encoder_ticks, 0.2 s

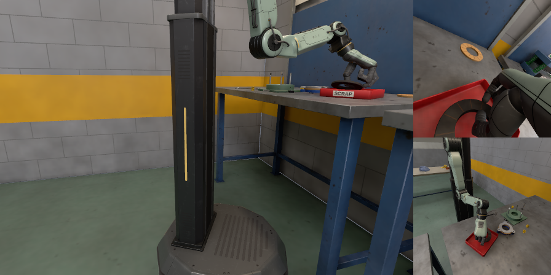R joints -37 5 102 -26 -78 42, 538 251 896, 3 -1 -100, 99 -11 3, 9, tips 23 37 129, 23 77 130, 8 54 75, -13 51 67. Torso joints 746. Base. Camera 151 -890 942, -24 94 -26, 97 25 1
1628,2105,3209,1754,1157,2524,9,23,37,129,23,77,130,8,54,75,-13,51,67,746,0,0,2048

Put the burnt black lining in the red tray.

1628,2099,3184,1752,1184,2537,0,23,49,123,25,65,125,8,54,76,-13,51,67,746,0,0,2048
